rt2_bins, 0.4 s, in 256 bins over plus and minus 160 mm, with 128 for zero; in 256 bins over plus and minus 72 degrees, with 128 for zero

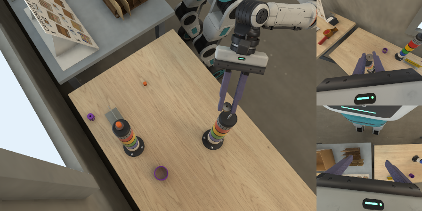R 300 53 482, 0 0 -100, 0 100 0, 128. L 379 670 398, 42 56 -71, 81 -59 0, 26. Base. Camera 632 824 1132, -10 -31 -94, -91 41 -4

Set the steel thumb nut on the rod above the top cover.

0 128 128 128 128 128 128 0 122 141 128 128 128 129 215 128 128 128
